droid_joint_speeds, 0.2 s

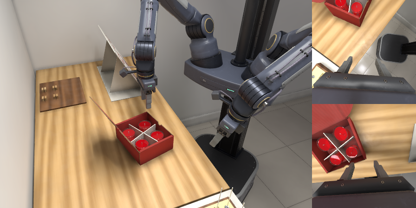R joints 6 45 16 94 -41 52 66, 503 -167 133, 0 0 -100, -52 -85 0, 59. L joints 25 45 29 95 -28 47 -71, 503 172 134, 2 -34 -94, -100 -6 0, 70. Torso joints 579. Base. Camera 1140 415 726, -63 -52 -58, -64 77 0

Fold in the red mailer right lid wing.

[0.00, -0.01, 0.00, 0.01, 0.00, -0.01, 0.00, 0.47, 0.00, -0.01, 0.00, 0.01, 0.00, -0.01, 0.00, 0.37, 0.000, 0.115, 0.122, -0.51]
